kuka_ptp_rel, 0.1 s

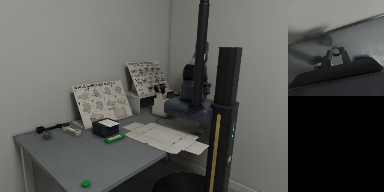R joints 71 68 66 -5 38 23, 235 -552 814, 0 -14 -99, -100 1 0, 31. Torso joints 571. Base. Camera -572 1160 1265, 65 -72 -22, -74 -67 2

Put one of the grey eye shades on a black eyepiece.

PTP_REL {A1 0.27, A2 -3.62, A3 5.49, A4 -0.32, A5 -2.42, A6 -0.44}
GRIP(27.5)
